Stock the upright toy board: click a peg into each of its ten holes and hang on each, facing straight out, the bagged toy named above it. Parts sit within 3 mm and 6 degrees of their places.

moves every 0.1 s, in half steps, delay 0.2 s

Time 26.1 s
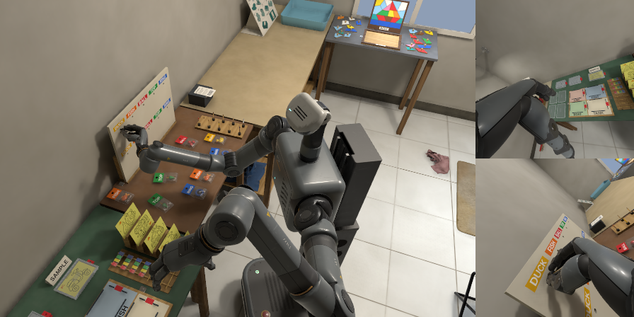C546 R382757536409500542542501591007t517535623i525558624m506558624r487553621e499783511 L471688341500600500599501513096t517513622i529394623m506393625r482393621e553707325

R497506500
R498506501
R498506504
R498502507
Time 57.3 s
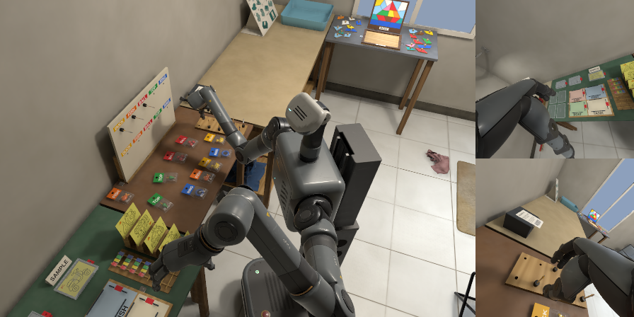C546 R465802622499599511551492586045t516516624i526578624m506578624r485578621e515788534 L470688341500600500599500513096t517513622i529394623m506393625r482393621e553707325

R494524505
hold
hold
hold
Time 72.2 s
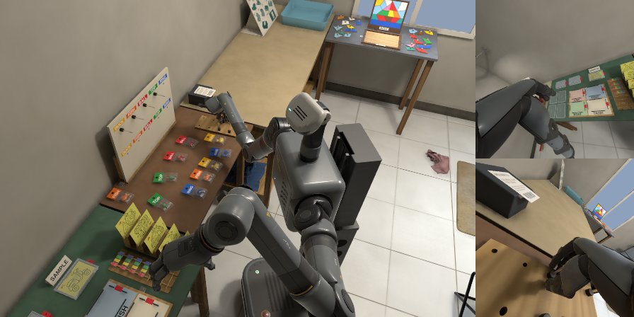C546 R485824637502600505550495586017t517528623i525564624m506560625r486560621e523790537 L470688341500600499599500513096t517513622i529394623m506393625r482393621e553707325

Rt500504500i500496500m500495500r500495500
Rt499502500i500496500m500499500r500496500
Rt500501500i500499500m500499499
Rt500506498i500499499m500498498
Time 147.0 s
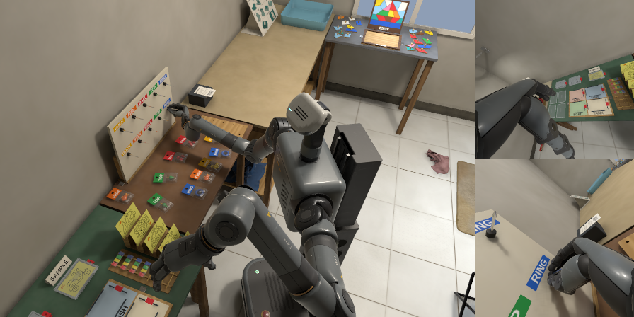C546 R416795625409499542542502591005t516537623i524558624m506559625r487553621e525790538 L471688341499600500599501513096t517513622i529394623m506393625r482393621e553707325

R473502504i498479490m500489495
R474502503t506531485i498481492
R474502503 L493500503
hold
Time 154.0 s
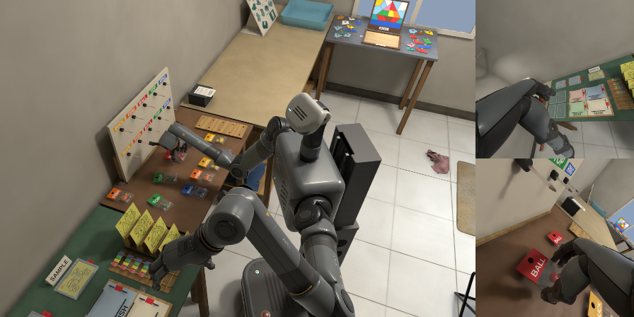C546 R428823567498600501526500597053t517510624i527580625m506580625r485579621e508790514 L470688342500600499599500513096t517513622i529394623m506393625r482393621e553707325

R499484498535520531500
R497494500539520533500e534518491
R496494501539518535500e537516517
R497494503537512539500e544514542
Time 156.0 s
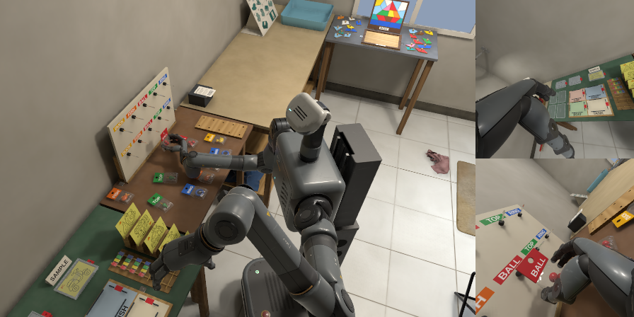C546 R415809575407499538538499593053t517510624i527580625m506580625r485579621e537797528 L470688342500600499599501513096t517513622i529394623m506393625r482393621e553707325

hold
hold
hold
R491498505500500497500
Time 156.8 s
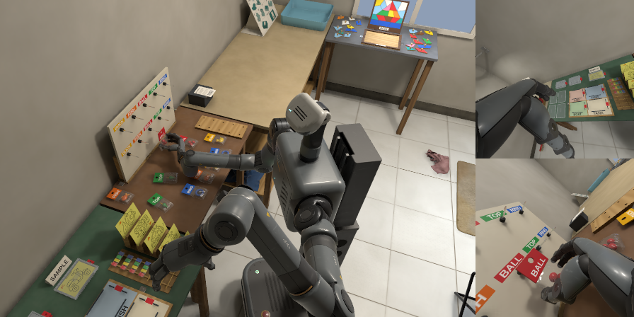C546 R413809576407500537537499593053t517510624i527580625m506580625r485579621e534797528 L470688341500600500599501513096t517513622i529394623m506393625r482393621e553707325

R475500510
R476502509
R481504508
R488504504
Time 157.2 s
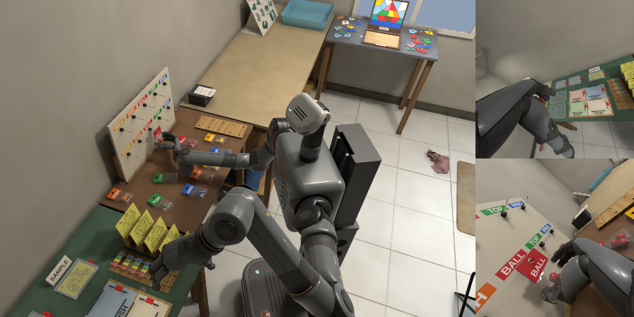C546 R407809579407500537537499593053t517510624i527580625m506580625r485579621e528795529 L470688342500600499599501513096t517513622i529394623m506393625r482393621e553707325

R494504502
R498504501
hold
hold
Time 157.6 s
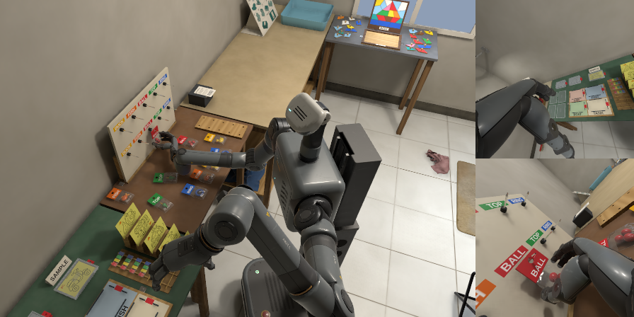C546 R404810580407500537537499593053t517510624i527580625m506580625r485579621e525794529 L470688342500600499599500513096t517513622i529394623m506393625r482393621e553707325

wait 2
R500496500
R500494500500498500500
R501494502500494500500
R503498503500488500500
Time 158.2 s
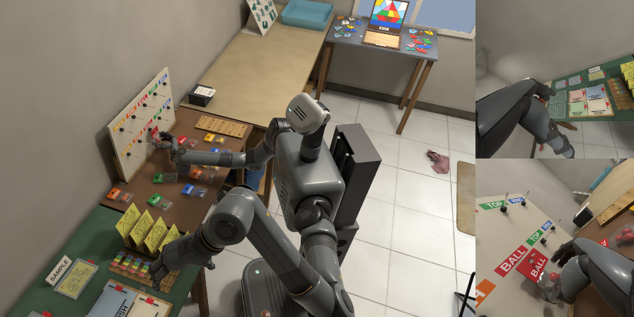C546 R404809580407500537537499593053t517510624i527580625m506580625r485579621e525794529 L470688342500600499599500513096t517513622i529394623m506393625r482393621e553707325

R503500503500486500500
R503500500500486500500
R503504500
R501506502
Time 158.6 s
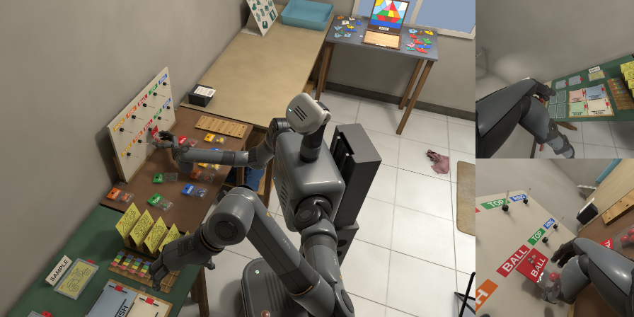C546 R404809580404500529529499596053t517510624i527580625m506580625r485579621e528794531 L470688342500600500599500513096t517513622i529394623m506393625r482393621e553707325

hold
hold
hold
R500502500t500506500i500497500r500499500
Rt500502500i500499500m500499500r500499500
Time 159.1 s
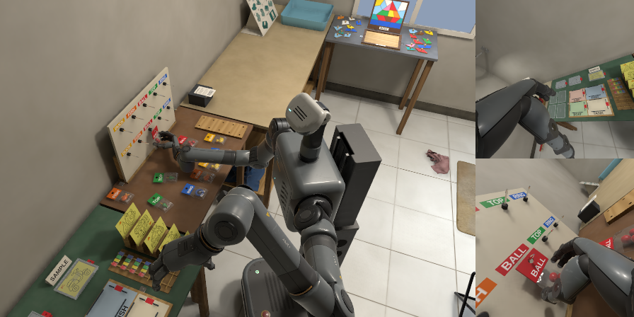C546 R404810580404500527527499596053t517510624i527580625m506580625r485579621e529794532 L470688342500600499599500513096t517513622i529394623m506393625r482393621e553707325

R502502499t500499500i500501500m500501500r500501500
Rt500499500i500501500m500502500r500502500
Rt500498500i500502500m500503500r500503500
R504500499t500498500i500503500m500503500r500503500
R507500497t500495500i501507500m500507500r499507500
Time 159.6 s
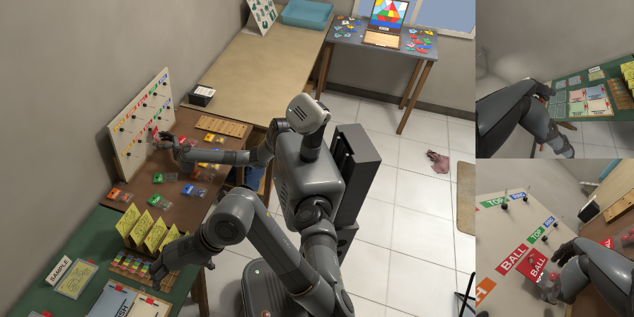C546 R405810580404500527527499596056t517509624i527581625m506581625r484580621e529794532 L470688341500600500599500513096t517513622i529394623m506393625r482393621e553707325

R513500494t500490500i501511500m500511500r499512500
R530500486t500487500i501514500m500514500r499515500
R544498478500502497500t500491500r499512500
R539496463503512485500
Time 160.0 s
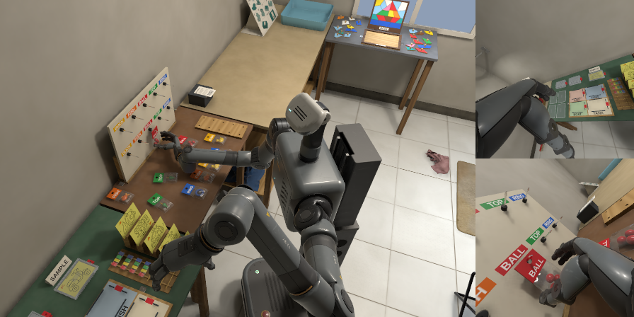C546 R407810579404500527527499596072t517502624i528590625m506590625r484590621e531795532 L470688342500600499599500513096t517513622i529394623m506393625r482393621e553707325

R527492450506522469500
R515492442506530459500m500501500
R508492440505532455500e465504456
R503490441499526452500
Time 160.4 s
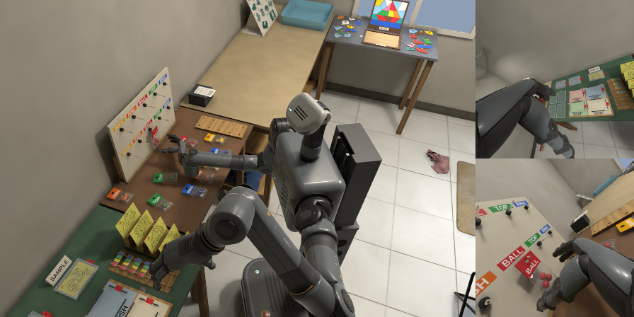C546 R415810571409515538537491592087t517495624i528598625m506598625r483599621e538798527 L471688342500600499599501513096t517513622i529394623m506393625r482393621e553707325

R504490445491520448500e458496477
R504490448486516447500e451490491
R503490449486514447500e449488485
R502490452481506448500e454488478
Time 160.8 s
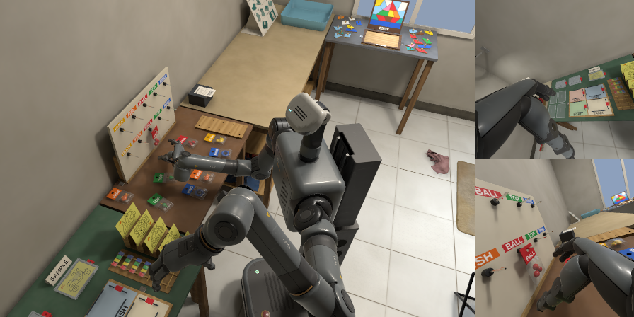C546 R417809558429547552547478585087t517495624i528598625m506599625r483599621e530798519 L470688341500600499599500513096t517513622i529394623m506393625r482393621e553707325

R502492455476498448500e459488481
R502492458473494447500
R503492459473492450500
R503494462472486453500
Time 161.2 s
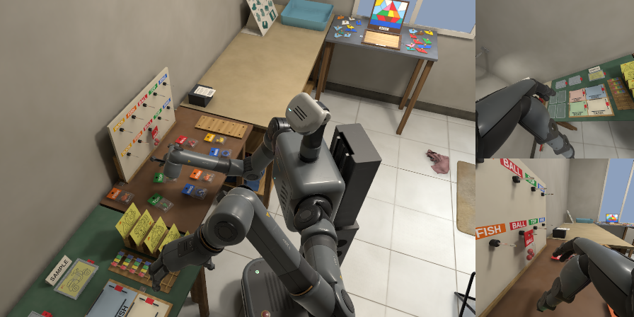C546 R418808548455578544540473588087t517495624i528598625m506599625r483599621e520796516 L470688341500600500599500513096t517513622i529394623m506393625r482393621e553707325

R501494463471480454500
R502496465469478458500e467484485
R502498468469476461500
R499510470471478464500
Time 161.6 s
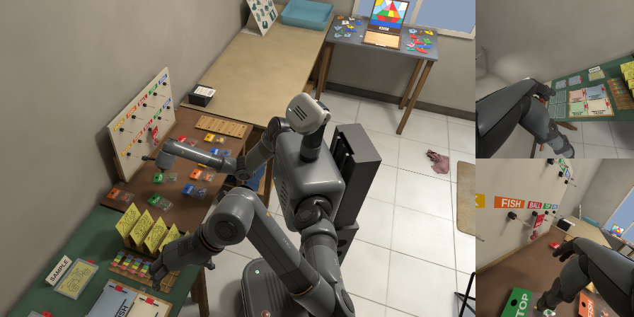C546 R420807538482596521520483596087t517495624i528598625m506599625r483599621e512792513 L470688342500600499599501513096t517513622i529394623m506393625r482393621e553707325

R494522477478482469500
R491536489485490481500
R490542500495496494500
R493528503
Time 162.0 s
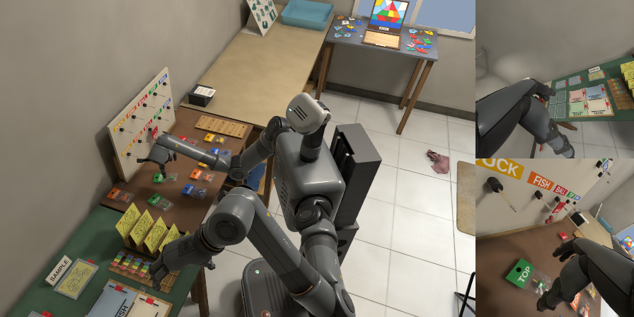C546 R420811532505600501503499600087t517495624i528598625m506599625r483599621e505788511 L470688342500600500599501513096t517513622i529394623m506393625r482393621e553707325

hold
hold
hold
hold
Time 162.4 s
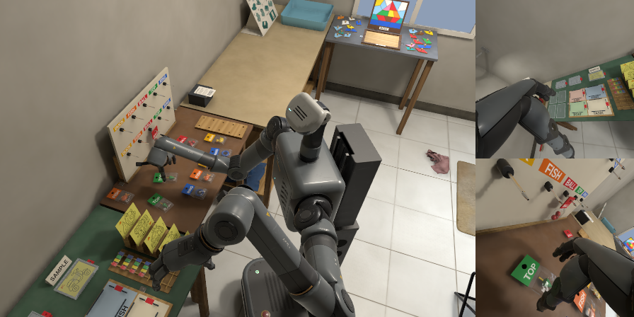C546 R419816532506600500503500600087t517495624i528598625m506599625r483599621e505788510 L470688342500600499599500513096t517513622i529394623m506393625r482393621e553707325

R502518499t500502500i500498500m500498500r500497500
R504536499t500504500i500496500m500495500r500495500
R503544500t500504500i500496500r500495500
R500540500t500504500i500496500m500495500r500495500
R502532499t500504500i500496500m500495500r500495500
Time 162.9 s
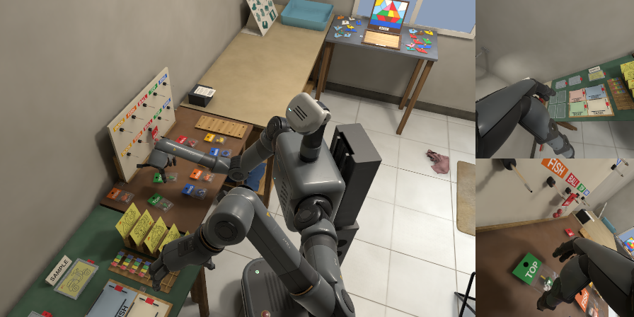C546 R419819532506600500503500600085t517496624i528597625m506598625r483597621e506789510 L470688342500600500599500513096t517513622i529394623m506393625r482393621e553707325

R500522500i500496500m500495500r500495500
R500512500t499503500i500496500m500495500r500495500
R500504500t499503500i500496500m500495500r500495500
Rt500503500i500496500m500495500r500495500
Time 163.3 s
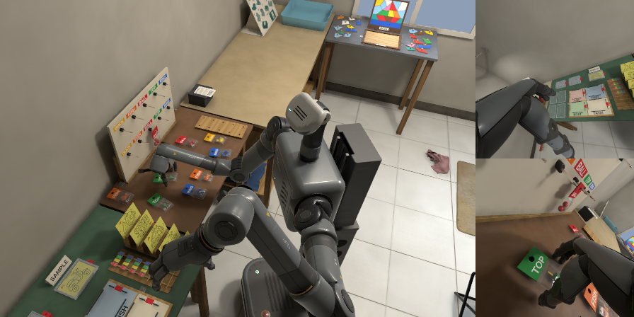C546 R419827532506600500503500600072t517502624i528591625m506590625r484590621e507790509 L470688342500600500599500513096t517513622i529394623m506393625r482393621e553707325

Rt500503500i500496500m500495500r500495500
Rt500503500i500496500m500495500r500495500
Rt500503500i500496500m500495500r500495500
Rt500503500i500496500m500495500r500495500
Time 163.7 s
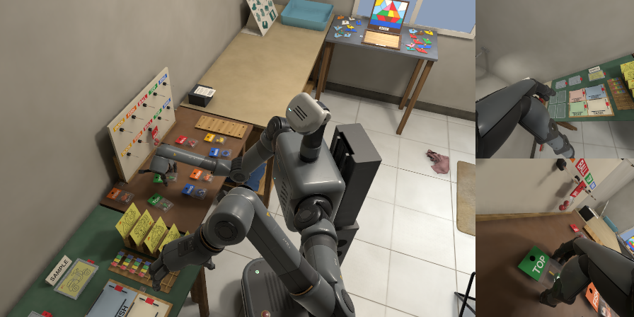C546 R419828532506600500503500600064t517505624i527586625m506585625r484584621e507790509 L470688342500600500599500513096t517513622i529394623m506393625r482393621e553707325

Rt500503500i500495500m500495500r500495500
Rt500503500i500495500m500495500r500495500
Rt500499500i500495500m500500499r500495500
Ri500495500r500500501
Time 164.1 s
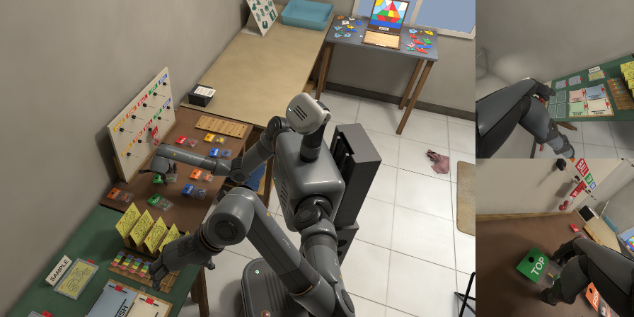C546 R419828532506600500503500600056t517507624i527581625m506579625r485578621e507790509 L470688342500600500599500513096t517513622i529394623m506393625r482393621e553707325

Rt500501500i500499500m500499500r500501500
Rt500507500i500499500m500497500r500499500
Rt500511500i500498500m500496500
Rt500509500
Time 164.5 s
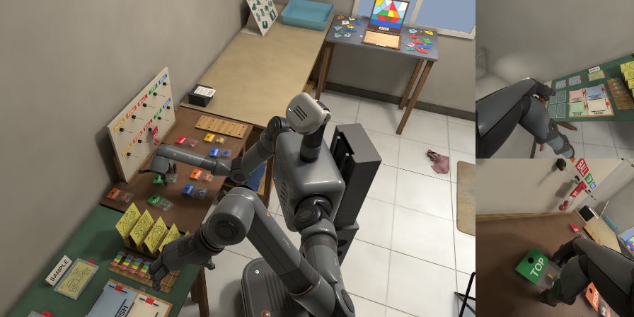C546 R419828532506600500503500600056t517505624i526577625m506579624r485577622e507790509 L470688342500600500599500513096t517513622i529394623m506393625r482393621e553707325

Rt500509499i500496499m500496499
Ri500495499
hold
Rt500508500
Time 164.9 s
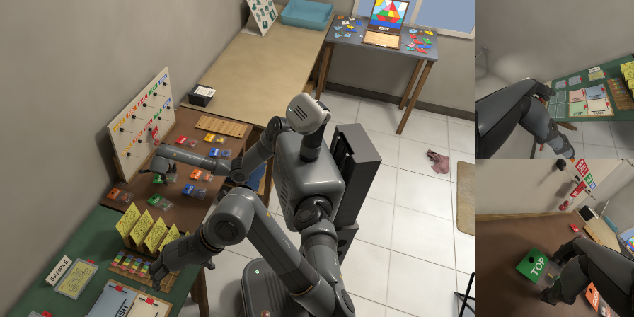C546 R419828532506600500503500600053t517508624i526578625m506577625r485576621e507790509 L470688341500600500599500513096t517513622i529394623m506393625r482393621e553707325

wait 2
R503478500
R506456501501502502500
R508446509506506508500e506504513
R510450522514512517500
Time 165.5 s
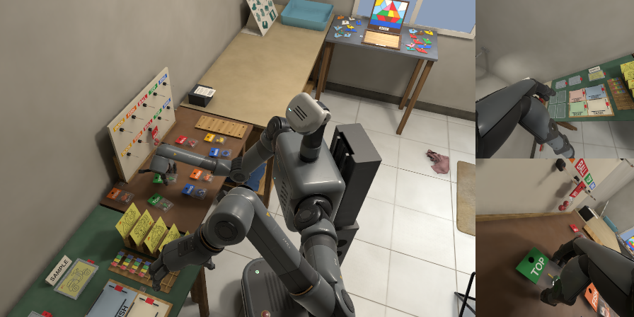C546 R419827532506600500503500600054t517507623i526578625m506577624r485576621e507790509 L470688342500600500599500513096t517513622i529394623m506393625r482393621e553707325

R513466538520518528500
R515484550526524535500
R514492553530526540500
R514494556528526541500
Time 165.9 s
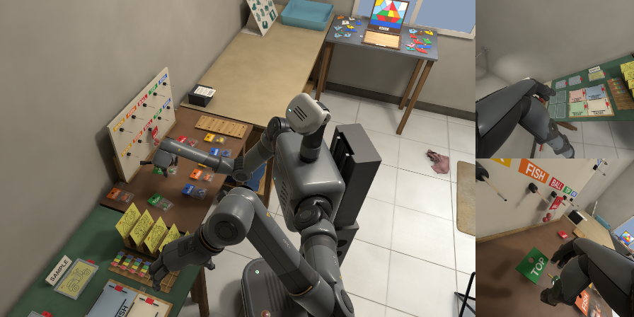C546 R421816537493599509512492599054t517507623i526577625m506577624r485576621e510792511 L470688341500600500599500513096t517513622i529394623m506393625r482393621e553707325

R514496558528520544500
R515496563528514547500e555514536
R516496564526512548500e554510551
R514498566525510550500e551508541
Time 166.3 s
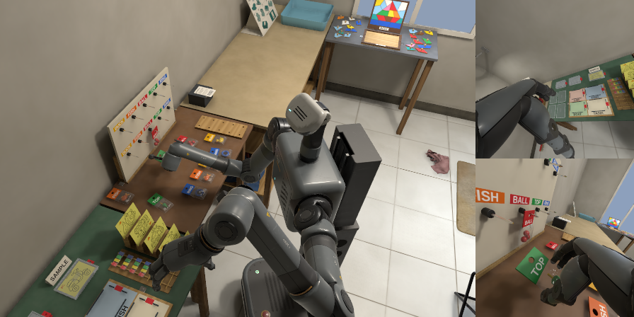C546 R423814550467588533535478591054t517507623i526577625m506577624r485576621e520796513 L470688341500600500599500513096t517513622i529394623m506393625r482393621e553707325

R515498570523504551500e557510526
R515496573520496553500e559508516
R516496574517492553500e559504522
R516496577516490551500
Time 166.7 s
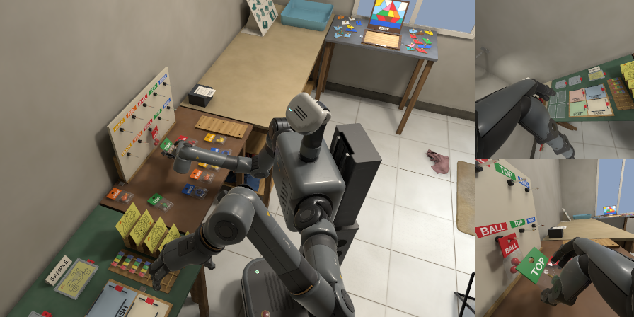C546 R426812565441563551549478584053t517507623i526577625m506577624r485576621e532798521 L470688342500600499599500513096t517513622i529394623m506393625r482393621e553707325

R517496584510484551500
R514496587505478550500
R504498579501476543500
R493498568499480534500
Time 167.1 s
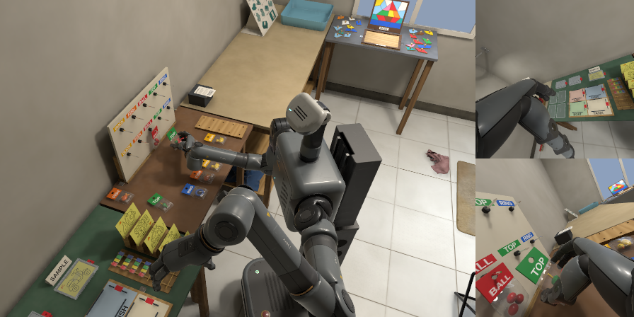C546 R428810582418529550548487587053t517507623i526577625m506577624r485576621e544798528 L470688341500600500599500513096t517513622i529394623m506393625r482393621e553707325

R476498547499488518500t501509500i500497500m500497500r500498499
R467498526499496506500
R476498512
R493498503500502500500
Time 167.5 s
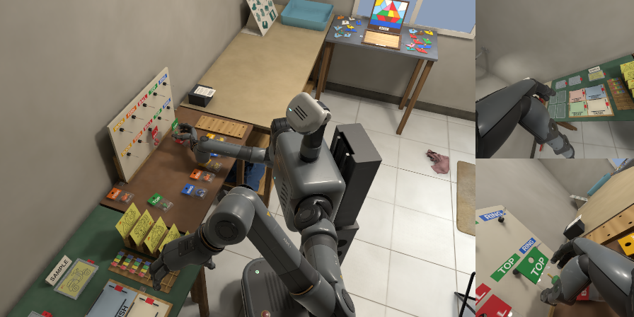C546 R426809597408507537537498593054t517507623i526578625m506577624r485576621e546796535 L471688342499600500599501513096t517513622i529394623m506393625r482393621e553707325

hold
hold
hold
hold
